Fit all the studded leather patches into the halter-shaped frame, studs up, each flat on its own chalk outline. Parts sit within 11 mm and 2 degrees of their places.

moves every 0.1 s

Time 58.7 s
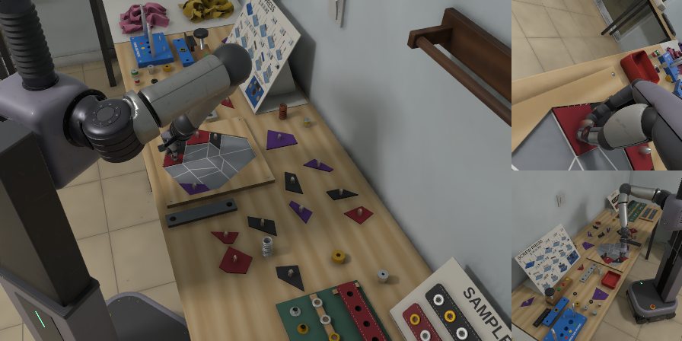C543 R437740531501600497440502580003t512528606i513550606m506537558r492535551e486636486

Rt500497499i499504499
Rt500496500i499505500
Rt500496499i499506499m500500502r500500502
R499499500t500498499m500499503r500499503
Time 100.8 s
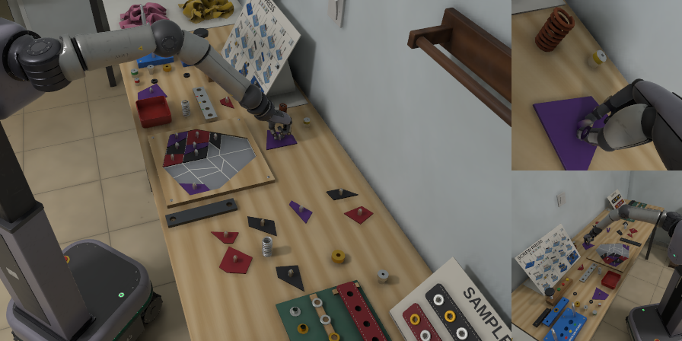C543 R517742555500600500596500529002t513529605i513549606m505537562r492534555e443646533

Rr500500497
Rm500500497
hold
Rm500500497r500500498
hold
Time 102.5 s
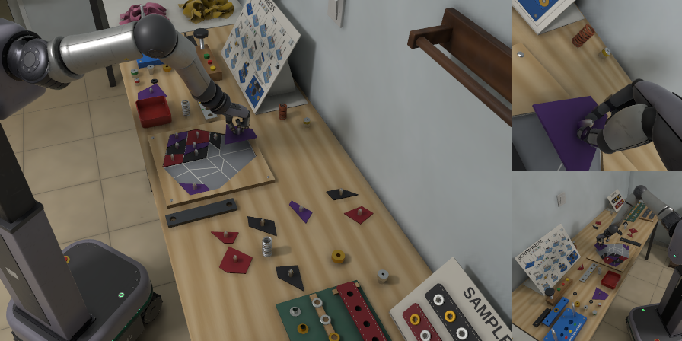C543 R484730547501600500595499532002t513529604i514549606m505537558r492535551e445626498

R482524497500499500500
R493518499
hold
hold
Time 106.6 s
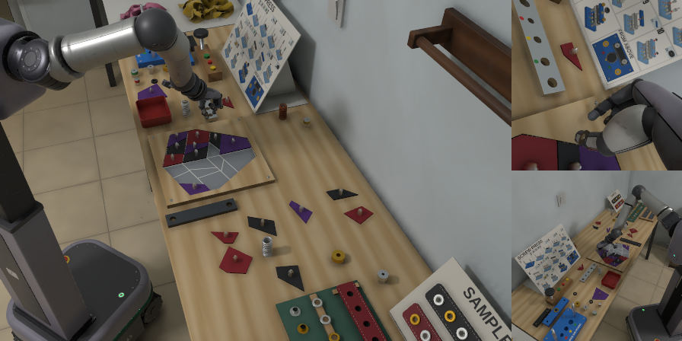C543 R464727566501600499569500573009t513524605i513554605m505537563r492534556e445624504

R436500562500453501500
R436500563500453501500
R436500563500453501500
R436500563500453501500
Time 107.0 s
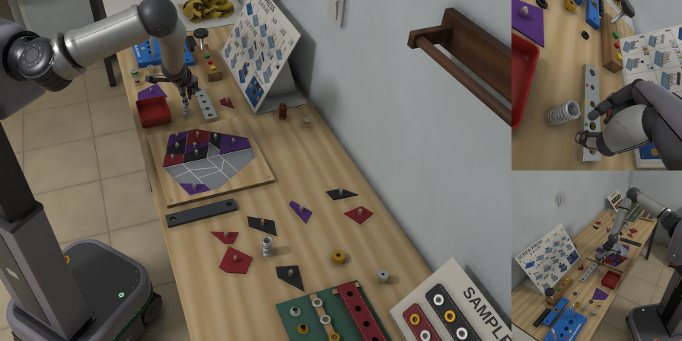C543 R442728587501600499519500598009t513524605i513554605m505537563r492534556e443624520

R436500562500453501500
R436500562500454500500
R437501561500454500500
R441505557500457500500
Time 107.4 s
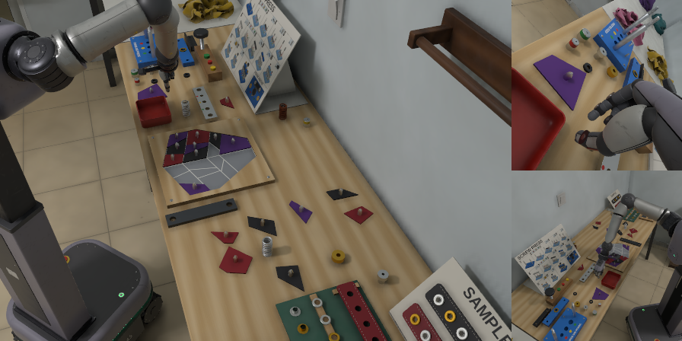C543 R422728607501600499469501595009t513524605i513554605m505537563r492534556e437627539

R448511550500461501500e475530549
R461517536500469501500e479532539
R474520524501476501500
R485516512
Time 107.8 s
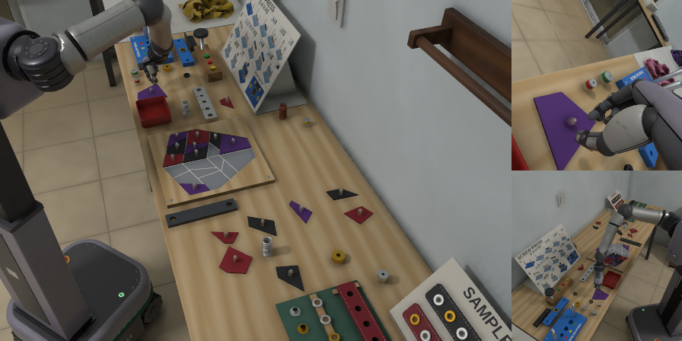C543 R409732620501600499436501577009t513524605i513554605m505537563r492534556e430636552

R493509505501492500500
hold
R498501500
R498500500500500500500
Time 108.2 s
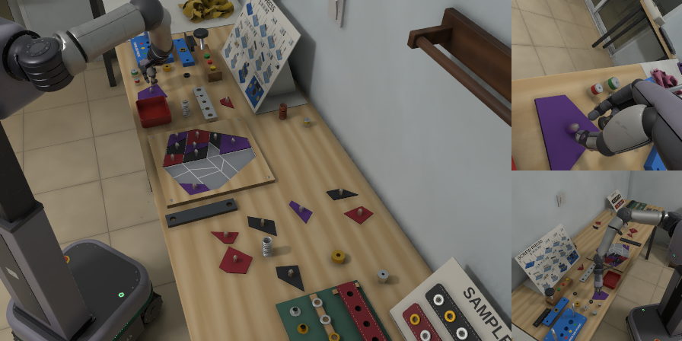C543 R407735621501600500431501572009t513524605i513554605m505537563r492534556e429639554

hold
R499500500
R499508500
R499516499
R499520499
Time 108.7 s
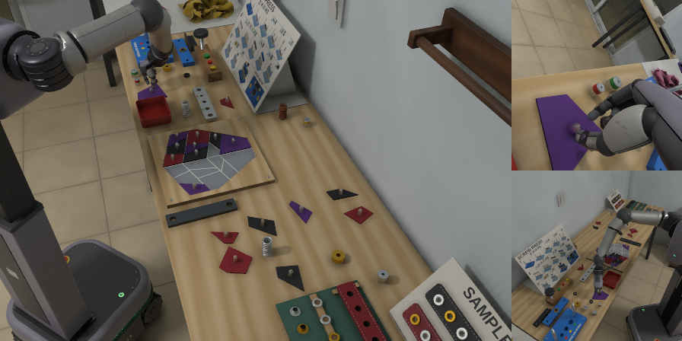C543 R407737621500600500431500572009t513524605i513554605m505537563r492534556e429641554

R499518500501500500500
R499512500
hold
hold
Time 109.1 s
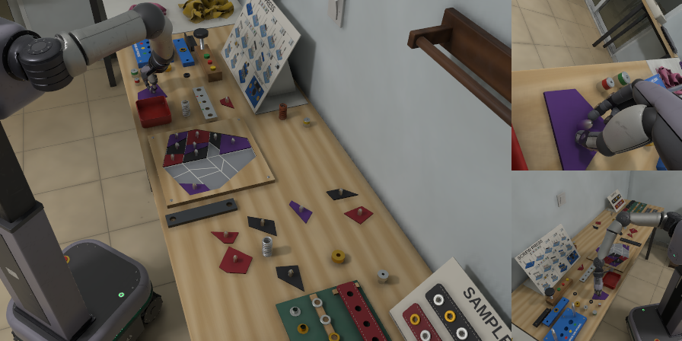C543 R407742621500600500431500572009t513524605i513554605m505537563r492534556e429645554

Rt500506499i500497500
Ri500496500
Rt500506500i500496500
Rt500504500i500496500
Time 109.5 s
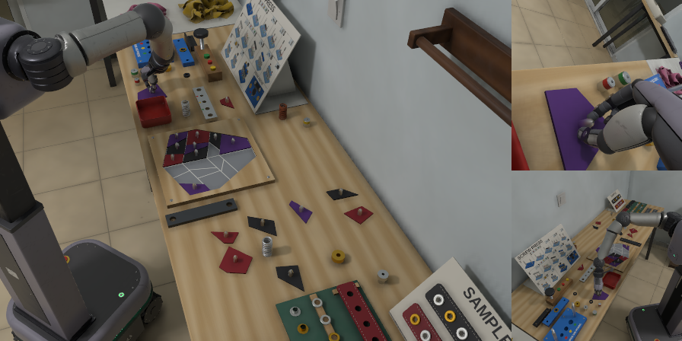C543 R407742621500600501431500572003t513529604i513551605m505537563r492534556e429645554

Rt500501500i500498500
Rt501504498i501495498m500500498r500500498
Rm500500497
Rt500507498i501493498r500500497
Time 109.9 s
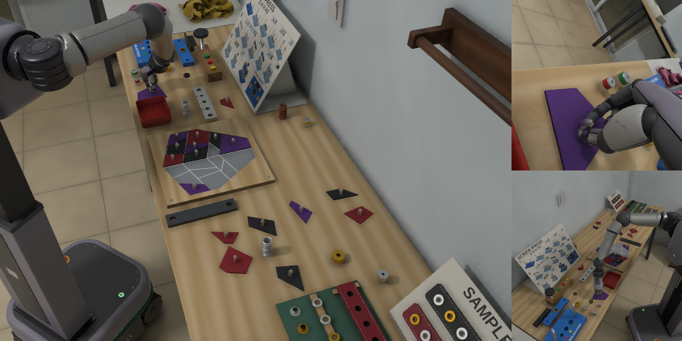C543 R407742621500600501431500572002t513529604i513550605m505537560r492534554e429645554

Rm500500497
Rr500500498
Rt501507498m500500497r500500498
Rr500500498
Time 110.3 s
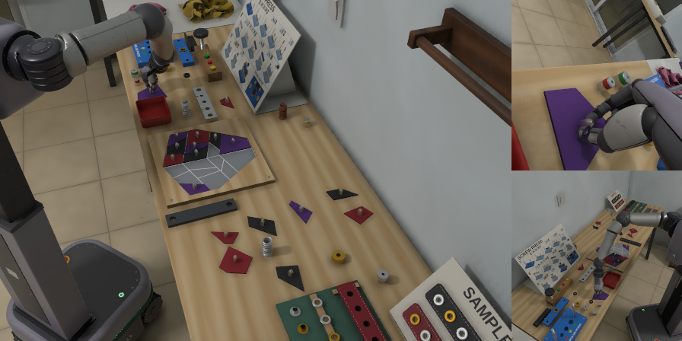C543 R407742621500600501431500572001t512530604i513550605m506537558r492534552e429645554

Rm500500497r500501498
R499497499
R499485499t501506499i501495499m500500499r500501499
R501472499500502500500t501505499
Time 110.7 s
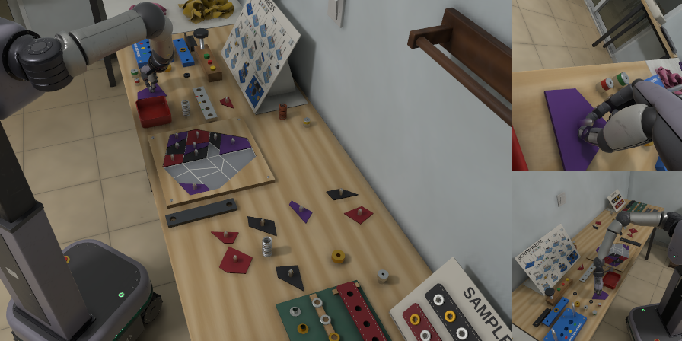C543 R407740621500600501431500572001t513530605i513550606m506537555r492535550e429645554

R511461498500511500500m500500501
R525458495500522500500t500504499r500500501
R544467491500533500500i500495499m500500502
R558479486500540501500i500496499
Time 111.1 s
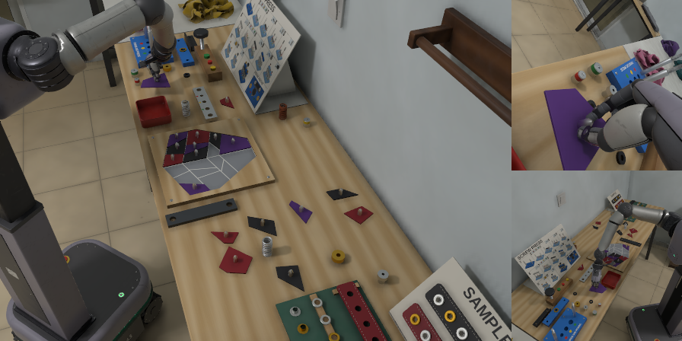C543 R416729620500600501449500586002t513530605i513550606m506537557r492535550e431633550

R566490481500545501500r500500501
R569496476500547500500
R568499471499548500500t500504499
R567499467499548500500
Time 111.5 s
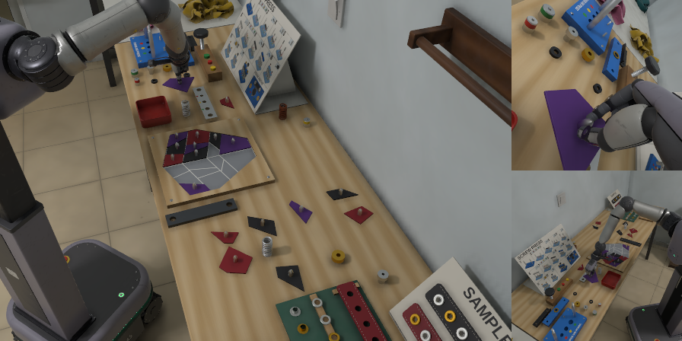C543 R437727613499600500497500600002t513530605i513550606m506537557r492535551e436628542

R564499463500548500500m500500501
R562499459500548499500
R559499454500548499500e506490481
R556499450499547499500e505491482
